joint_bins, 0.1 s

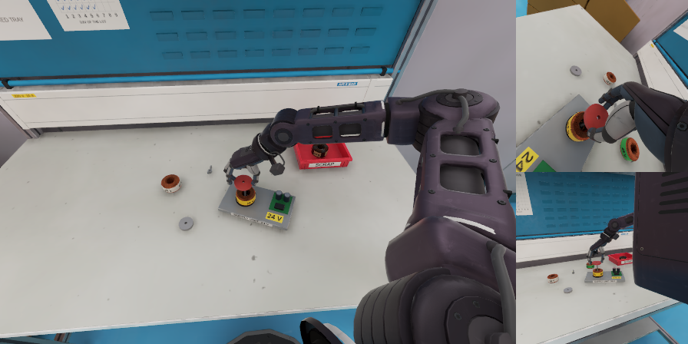R joints 96 64 -112 110 92 -37 -8, 474 -185 98, 0 0 -100, 62 78 0, 46, tips 12 14 104, 20 76 107, 5 70 106, -8 36 47, -18 35 42. Torso joints 637. Base. Head -28 48. Camera 121 -40 556, 59 -31 -74, -47 -88 0

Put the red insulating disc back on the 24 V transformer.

128 129 128 128 128 128 128 97 128 128 128 129 129 128 128 128 128 128 128 128 128 128 128 128 128 128 128 128 128
